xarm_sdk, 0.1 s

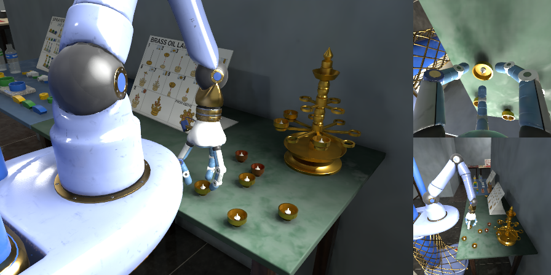R 321 -14 40, -21 -6 -97, 70 -71 -11, 55, tips 0 -35 146, 31 18 147, -31 18 147. Base. Camera -232 -447 500, 71 54 -44, 61 -80 0
arm.set_servo_cartesian([320.8, -14.2, 40.4, -173.7, 11.3, 46.0])
arm.set_gripper_position(332)
arm.move_thumb(0.0, -35.5, 146.4)
arm.move_index(31.1, 17.8, 146.5)
arm.move_middle(-30.8, 18.3, 147.0)
base.move(0.0, 0.0, 0.0)

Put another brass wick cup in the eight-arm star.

arm.set_servo_cartesian([320.1, -14.7, 30.2, -173.8, 11.1, 46.0])
arm.set_gripper_position(336)
arm.move_thumb(0.0, -34.9, 146.3)
arm.move_index(31.2, 17.8, 146.5)
arm.move_middle(-31.0, 18.3, 146.9)
base.move(-0.1, 0.0, 0.0)
